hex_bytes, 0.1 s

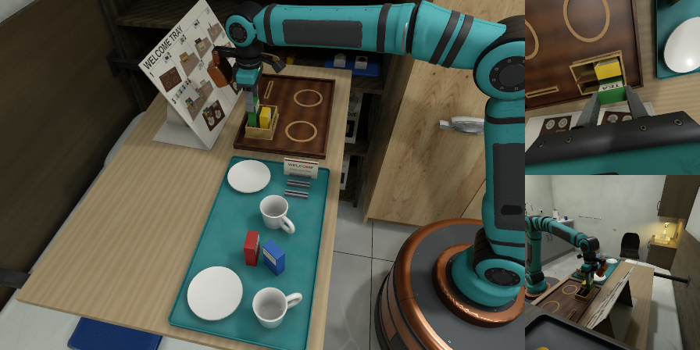R -51 609 825, 0 100 0, -21 0 -98, 43. Camera 727, -3 74 67, 100 4 0

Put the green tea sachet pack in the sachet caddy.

7FD802847800800800A01
